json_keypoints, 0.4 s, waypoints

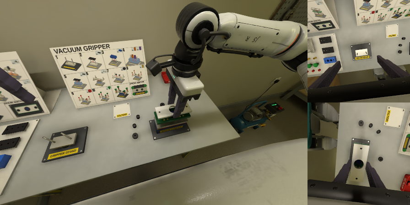R 347 -148 969, 0 0 -100, 100 -1 0, 49. L 401 331 1083, 0 0 -100, 0 -100 0, 128. Base. Head -14 51. Camera 144 -19 1287, 61 -15 -78, -24 -97 0
{"right": {"points": [346.6, -148.6, 1089.1, 312.3, -148.1, 969.1, 381.1, -148.5, 969.2]}, "left": {"points": [400.6, 330.8, 1203.4, 400.6, 256.7, 1083.4, 400.6, 404.7, 1083.3]}, "base": [0.0, 0.0, 0.000], "head": [-0.247, 0.890]}

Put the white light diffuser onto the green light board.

{"right": {"points": [346.1, -148.4, 1070.5, 316.9, -148.0, 950.4, 375.8, -148.2, 950.6]}, "left": {"points": [400.7, 330.7, 1203.3, 400.7, 256.7, 1083.3, 400.7, 404.7, 1083.3]}, "head": [-0.247, 0.887]}
